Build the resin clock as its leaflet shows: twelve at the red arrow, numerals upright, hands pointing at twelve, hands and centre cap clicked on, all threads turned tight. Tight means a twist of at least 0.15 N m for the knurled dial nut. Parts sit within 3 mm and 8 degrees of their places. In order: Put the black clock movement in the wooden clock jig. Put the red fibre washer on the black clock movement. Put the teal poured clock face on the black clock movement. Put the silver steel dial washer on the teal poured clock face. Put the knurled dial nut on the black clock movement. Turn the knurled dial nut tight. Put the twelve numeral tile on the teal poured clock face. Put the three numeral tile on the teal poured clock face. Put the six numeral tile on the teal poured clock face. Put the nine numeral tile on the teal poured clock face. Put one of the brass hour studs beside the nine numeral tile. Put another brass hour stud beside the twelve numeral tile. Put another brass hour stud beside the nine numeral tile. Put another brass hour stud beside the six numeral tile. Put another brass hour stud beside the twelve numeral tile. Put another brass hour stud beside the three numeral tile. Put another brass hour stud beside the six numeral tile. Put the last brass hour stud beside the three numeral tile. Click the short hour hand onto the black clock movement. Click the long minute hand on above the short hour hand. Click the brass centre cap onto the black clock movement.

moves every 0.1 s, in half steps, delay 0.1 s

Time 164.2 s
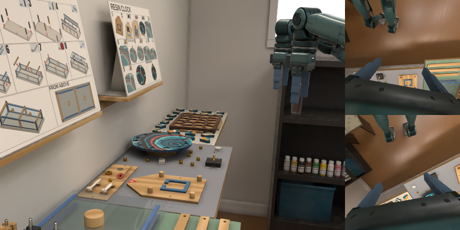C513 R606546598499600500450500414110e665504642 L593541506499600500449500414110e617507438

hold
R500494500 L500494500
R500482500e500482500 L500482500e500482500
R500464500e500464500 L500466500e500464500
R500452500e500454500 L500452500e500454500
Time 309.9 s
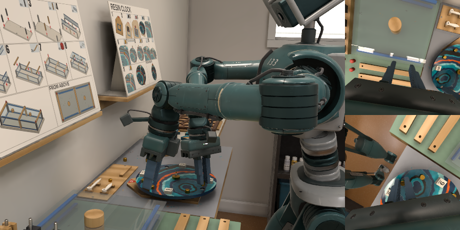C513 R527604499510598483415500447013e530531581 L490583453479598505525500597035e548523391

hold
hold
R499500502
R500502504
R500506504
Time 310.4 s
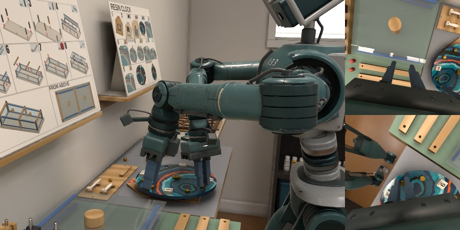C513 R527605499510598483415499448013e530531581 L490583453479598505525500597035e548523391

R499510502
R500512500
R501510498
R500506500
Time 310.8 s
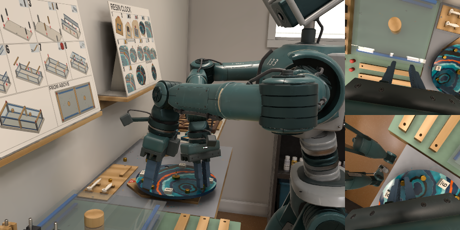C513 R527606500510598483415500448013e530532581 L490583453479598505525500597035e548523391

hold
hold
R499502502500500500512
hold
hold
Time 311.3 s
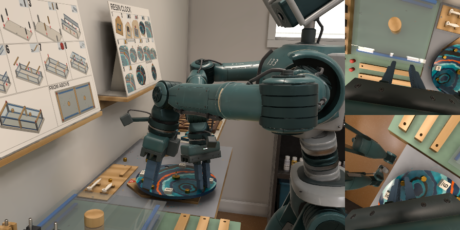C513 R527607500510598483415499448021e530533581 L490583453479598505525500597035e548523391

hold
R500494500
R501482503
R502474523500498500500
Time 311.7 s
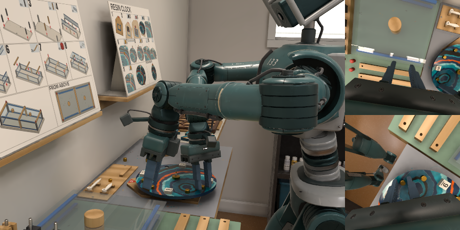C513 R527606500510598483415499448025e530532582 L490583453479598505525500597035e548523391

R502476559502494501500
R505484594504488502503
R507494617504486502500
R506502628504486502500
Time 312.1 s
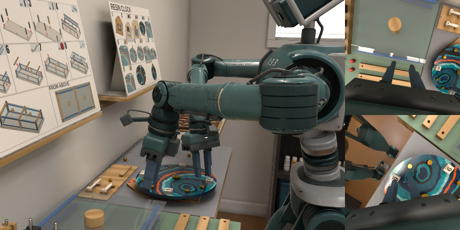C513 R528602514509598485418499443028e531528592 L490583453479598505525500597035e548523391

R505504634505486503500e546480605
R507504635505484503500e556478604
R508502633505484503500e566482602
R507502635505484503500e575482597
